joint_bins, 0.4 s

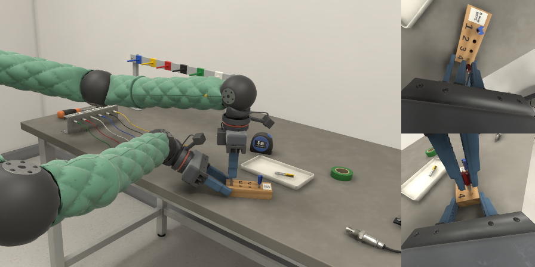R joints 81 40 -96 102 -164 77 95, 939 -193 18, 84 -26 -47, -29 -96 0, 50. L joints 78 -5 -65 51 -117 100 39, 948 -205 66, 1 -1 -100, -21 -98 0, 11. Torso joints 596. Camera 655 -1084 509, 21 91 -35, 98 -21 5

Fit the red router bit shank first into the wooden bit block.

128 128 128 128 128 128 128 92 129 128 128 128 128 129 128 1 128
